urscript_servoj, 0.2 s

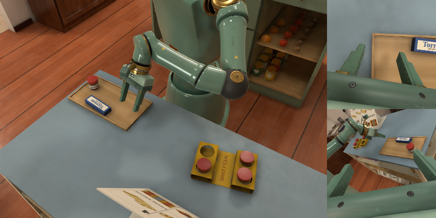R joints 10 65 41 142 -80 75 -13, 373 -223 1094, 41 85 -34, 78 -52 -36, 110. L joints 75 49 -62 124 89 -118 -69, 538 220 870, 48 5 -88, 12 -99 1, 59. Torso joints 208. Base. Camera 836 835 1568, -39 -55 -74, -78 62 -4
servoj([0.1820, 1.1296, 0.7140, 2.4778, -1.3930, 1.3165, -0.2328]) # right
rq_move(0) # right
servoj([1.3128, 0.8583, -1.0838, 2.1683, 1.5537, -2.0541, -1.2104]) # left
rq_move(118) # left
set_torso([0.208])
set_base([0.000, 0.000, 0.0000])

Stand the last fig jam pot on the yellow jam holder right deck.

servoj([0.1817, 1.1282, 0.7143, 2.4776, -1.3923, 1.3169, -0.2340]) # right
servoj([1.3534, 0.7022, -1.1279, 2.0867, 1.5339, -2.0831, -1.2075]) # left
set_base([0.000, 0.000, -0.0001])
